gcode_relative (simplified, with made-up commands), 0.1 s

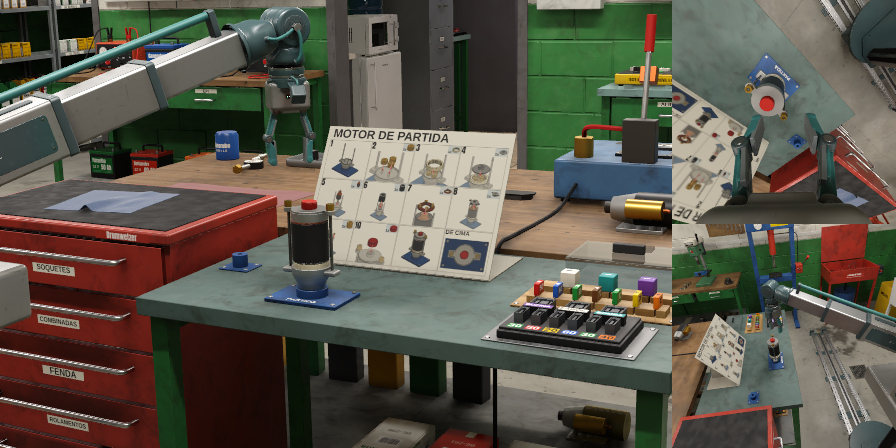R 388 639 1152, 0 0 -100, -71 -71 0, 52. Base. Camera 1421 -1046 1480, -48 85 -22, 88 48 -3

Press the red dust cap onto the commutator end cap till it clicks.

G91 G1 X-1.6 Y-3.8 Z3.3 A0.0 B0.0 C0.0 S86.1
